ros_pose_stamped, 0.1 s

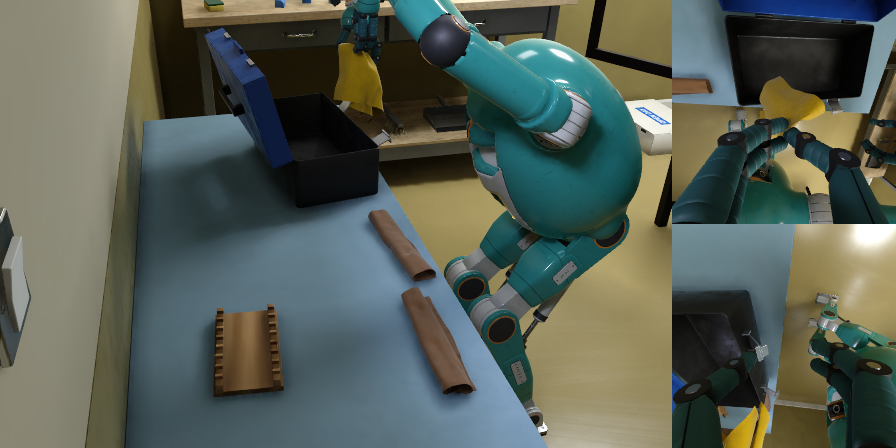R 357 -369 201, 4 35 -94, -99 -12 -9, 60, tips 0 -40 146, 12 38 147, -12 37 147. L 439 -60 340, 2 -20 -98, 3 -98 20, 0, tips 0 9 144, 12 -3 146, -12 -3 145. Base. Camera 862 1427 788, -20 -84 -51, -97 24 0
right_pose: {position: {x: 0.3569, y: -0.3689, z: 0.2012}, orientation: {x: -0.742, y: 0.646, z: 0.101, w: 0.148}}
right_gripper: {position: 0.0601}
right_thumb: {thumb_x: 0.0000, thumb_y: -0.0396, thumb_z: 0.1456}
right_index: {index_x: 0.0115, index_y: 0.0379, index_z: 0.1468}
right_middle: {middle_x: -0.0115, middle_y: 0.0372, middle_z: 0.1470}
left_pose: {position: {x: 0.4390, y: -0.0597, z: 0.3405}, orientation: {x: 0.995, y: 0.018, z: 0.006, w: 0.103}}
left_gripper: {position: 0.0000}
left_thumb: {thumb_x: 0.0000, thumb_y: 0.0087, thumb_z: 0.1444}
left_index: {index_x: 0.0115, index_y: -0.0033, index_z: 0.1461}
left_middle: {middle_x: -0.0115, middle_y: -0.0027, middle_z: 0.1452}
base: {forward: 0.0000, left: 0.0000, turn_left: 0.000}

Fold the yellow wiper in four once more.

right_pose: {position: {x: 0.3568, y: -0.3683, z: 0.2014}, orientation: {x: -0.742, y: 0.646, z: 0.100, w: 0.148}}
right_gripper: {position: 0.0602}
right_thumb: {thumb_x: 0.0000, thumb_y: -0.0397, thumb_z: 0.1457}
right_index: {index_x: 0.0115, index_y: 0.0375, index_z: 0.1466}
right_middle: {middle_x: -0.0115, middle_y: 0.0376, middle_z: 0.1470}
left_pose: {position: {x: 0.4390, y: -0.0589, z: 0.3406}, orientation: {x: 0.994, y: 0.018, z: 0.006, w: 0.103}}
left_thumb: {thumb_x: 0.0000, thumb_y: -0.0091, thumb_z: 0.1346}
left_index: {index_x: 0.0115, index_y: 0.0122, index_z: 0.1382}
left_middle: {middle_x: -0.0115, middle_y: 0.0101, middle_z: 0.1383}
base: {forward: 0.0073, left: 0.0198, turn_left: -0.002}
